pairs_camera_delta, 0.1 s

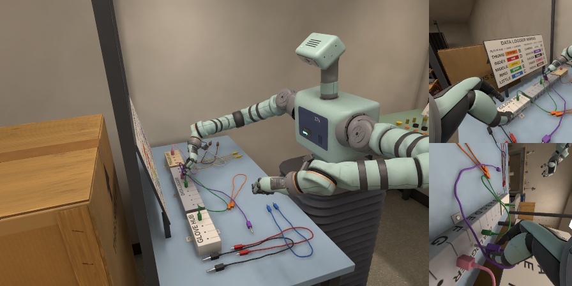R -134 122 1260, -58 81 11, 29 33 -90, 4, tips 12 27 104, 13 50 105, 6 38 52. L 140 145 845, -16 47 87, 99 13 11, 14, tips 13 -20 104, 13 -58 105, 5 -36 62. Base. Camera 1535, -5 -91 -40

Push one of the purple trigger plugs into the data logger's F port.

R: position x=+1 y=+1 z=+3 rotation rx=-2.9 ry=-0.1 rz=+0.6 grip=-4 thumb thumb_x=+1 thumb_y=+11 thumb_z=-3 index index_x=+2 index_y=-11 index_z=-4 middle middle_x=+0 middle_y=+0 middle_z=+0 | L: position x=+0 y=+0 z=+0 grip=+1 thumb thumb_x=+0 thumb_y=+0 thumb_z=+0 index index_x=+0 index_y=+0 index_z=+0 middle middle_x=+0 middle_y=+0 middle_z=+0 | base forward=+0 left=+0 turn_left=+0.0
